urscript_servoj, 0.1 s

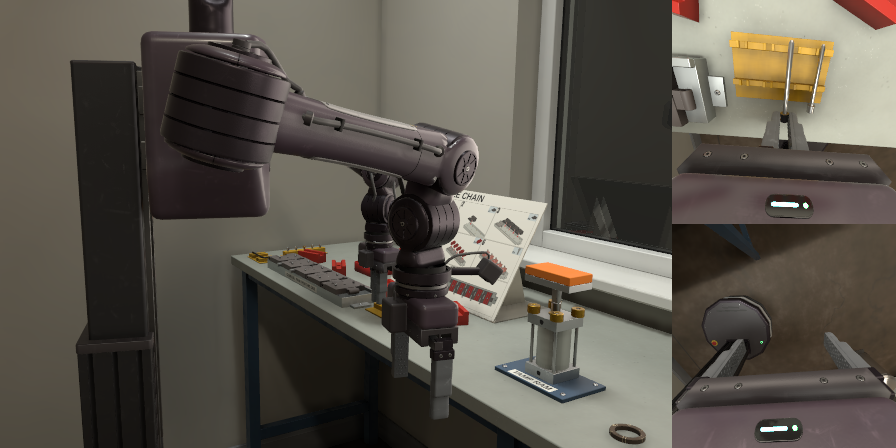R joints 106 98 -121 131 -80 -12 -62, 283 -370 138, -1 0 -100, 7 -100 0, 110. L joints 83 58 -112 105 -64 -11 -29, 417 278 55, 0 0 -100, 29 -96 0, 10. Torso joints 792. Base. Camera 31 -1068 471, 20 96 -17, 98 -21 0
servoj([1.8433, 1.7112, -2.1134, 2.2868, -1.3920, -0.2047, -1.0740]) # right
rq_move(0) # right
servoj([1.4548, 1.0152, -1.9550, 1.8275, -1.1121, -0.1850, -0.4977]) # left
rq_move(231) # left
set_torso([0.792])
set_base([0.000, 0.000, 0.0000])

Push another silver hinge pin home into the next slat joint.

servoj([1.8434, 1.7117, -2.1131, 2.2880, -1.3927, -0.2051, -1.0730]) # right
servoj([1.4869, 1.1368, -1.9528, 1.8979, -1.1427, -0.1821, -0.5512]) # left
rq_move(254) # left
